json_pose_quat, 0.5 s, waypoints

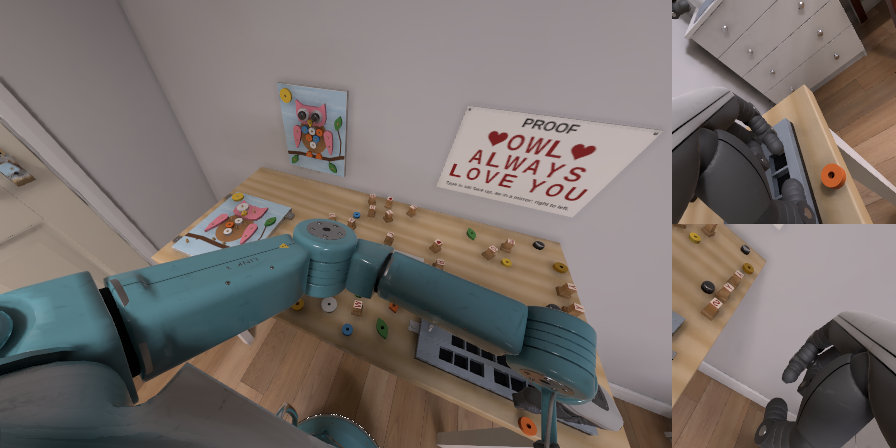R 329 -474 166, 0 0 -100, 99 -17 0, 9, tips 18 29 106, 18 64 108, 7 43 74. L 319 -258 60, 0 0 -100, -18 98 0, 16, tips 17 -26 106, 18 -69 108, 6 -44 73. Base. Head 23 46. Camera 159 31 520, 64 27 -72, 39 -92 0
{"right": {"position": [0.329, -0.474, 0.166], "rotation": [0.002, 0.765, 0.644, 0.000], "gripper": 0.009, "thumb": [0.018, 0.029, 0.106], "index": [0.018, 0.064, 0.108], "middle": [0.007, 0.043, 0.074]}, "left": {"position": [0.319, -0.258, 0.060], "rotation": [0.002, -0.091, 0.996, -0.002], "gripper": 0.016, "thumb": [0.017, -0.026, 0.106], "index": [0.018, -0.069, 0.108], "middle": [0.006, -0.044, 0.073]}, "base": [0.000, 0.000, 0.000], "head": [0.398, 0.800]}

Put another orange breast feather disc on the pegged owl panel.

{"right": {"position": [0.330, -0.474, 0.167], "thumb": [0.018, 0.030, 0.106], "index": [0.018, 0.065, 0.108]}, "left": {"position": [0.307, -0.261, 0.045], "rotation": [0.002, -0.077, 0.997, -0.002], "gripper": 0.018, "thumb": [0.017, -0.024, 0.107], "index": [0.017, -0.069, 0.108], "middle": [0.006, -0.044, 0.074]}, "head": [0.397, 0.800]}
